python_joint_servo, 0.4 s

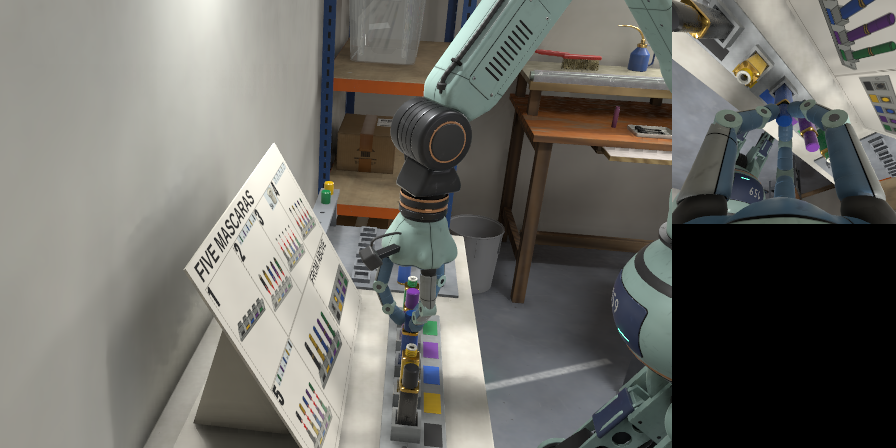R joints -27 29 107 -6 37 102, 410 219 96, 0 0 -100, 34 -94 0, 13, tips 0 -14 145, 14 5 146, -11 9 145. Torso joints 280. Base. Camera 431 977 559, 10 -91 -41, -99 -13 4
arm.servo_j([-0.474, 0.506, 1.876, -0.103, 0.648, 1.773])
arm.gripper.move(0.013)
arm.move_thumb(0.000, -0.014, 0.145)
arm.move_index(0.014, 0.005, 0.146)
arm.move_middle(-0.011, 0.009, 0.145)
torso.move(0.280)
base.move(0.000, 0.000, 0.000)

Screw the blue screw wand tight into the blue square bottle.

arm.servo_j([-0.477, 0.505, 1.879, -0.109, 0.646, 2.632])
arm.gripper.move(0.000)
arm.move_thumb(0.000, -0.002, 0.139)
arm.move_index(-0.006, 0.001, 0.136)
arm.move_middle(-0.001, -0.005, 0.137)
